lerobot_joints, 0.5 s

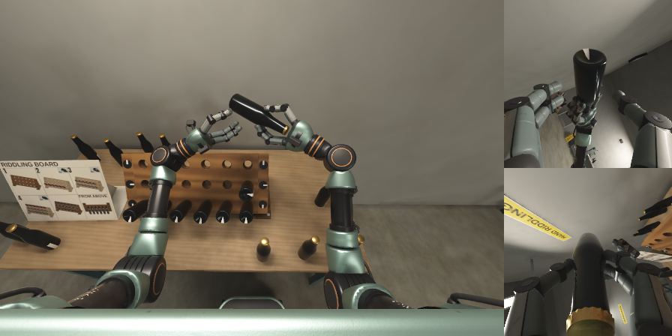R joints 12 -3 109 74 -57 144, 590 -38 516, 58 81 12, -22 30 -93, 41, tips 0 -29 145, 12 30 147, -12 29 146. L joints 18 4 88 109 -63 80, 600 62 499, 37 -86 35, -42 18 89, 73, tips 0 46 145, 12 -45 146, -12 -45 147. Torso joints 867. Base. Head 0 52. Camera 131 0 862, 62 0 -79, 0 -100 0
{"right_j1.pos": 12.0, "right_j2.pos": -2.6, "right_j3.pos": 109.5, "right_j4.pos": 74.0, "right_j5.pos": -56.9, "right_j6.pos": 143.9, "right_grip.pos": 33, "right_thumb_x.pos": 0.0, "right_thumb_y.pos": -28.8, "right_thumb_z.pos": 144.5, "right_index_x.pos": 11.5, "right_index_y.pos": 29.5, "right_index_z.pos": 146.8, "right_middle_x.pos": -11.5, "right_middle_y.pos": 29.3, "right_middle_z.pos": 146.2, "left_j1.pos": 18.0, "left_j2.pos": 4.0, "left_j3.pos": 88.1, "left_j4.pos": 108.9, "left_j5.pos": -63.1, "left_j6.pos": 79.8, "left_grip.pos": 58, "left_thumb_x.pos": 0.0, "left_thumb_y.pos": 45.6, "left_thumb_z.pos": 145.3, "left_index_x.pos": 11.5, "left_index_y.pos": -45.3, "left_index_z.pos": 146.4, "left_middle_x.pos": -11.5, "left_middle_y.pos": -44.7, "left_middle_z.pos": 146.7, "t1.pos": 866.8, "forward.pos": 0.0, "left.pos": 0.0, "turn_left.pos": 0.0, "pan.pos": 0.0, "tilt.pos": 51.5}

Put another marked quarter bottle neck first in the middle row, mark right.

{"right_j1.pos": 11.8, "right_j2.pos": -3.2, "right_j3.pos": 110.0, "right_j4.pos": 73.2, "right_j5.pos": -56.8, "right_j6.pos": 143.1, "right_grip.pos": 21, "right_thumb_x.pos": 0.0, "right_thumb_y.pos": 2.4, "right_thumb_z.pos": 131.7, "right_index_x.pos": 11.5, "right_index_y.pos": 2.7, "right_index_z.pos": 138.2, "right_middle_x.pos": -11.5, "right_middle_y.pos": 3.5, "right_middle_z.pos": 138.1, "left_j1.pos": 20.0, "left_j2.pos": 0.1, "left_j3.pos": 87.2, "left_j4.pos": 104.4, "left_j5.pos": -62.7, "left_j6.pos": 81.0, "left_grip.pos": 59, "left_thumb_x.pos": 0.0, "left_thumb_y.pos": 45.9, "left_thumb_z.pos": 145.3, "left_index_x.pos": 11.5, "left_index_y.pos": -46.0, "left_index_z.pos": 147.1, "left_middle_x.pos": -11.5, "left_middle_y.pos": -45.0, "left_middle_z.pos": 146.7, "t1.pos": 867.0, "forward.pos": 0.0, "left.pos": 0.0, "turn_left.pos": 0.0, "pan.pos": -0.1, "tilt.pos": 51.6}
